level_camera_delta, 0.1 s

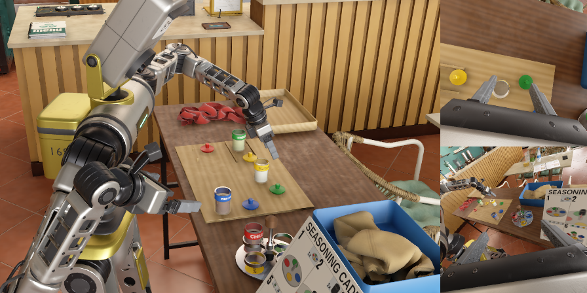R -84 579 930, 55 48 68, 73 12 -67, 110. L 178 813 1572, 41 91 9, 22 0 -98, 69. Base. Camera 949, 1 46 89, 100 -2 0

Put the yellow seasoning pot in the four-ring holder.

R500500500 L478517518501496500500 B500500500
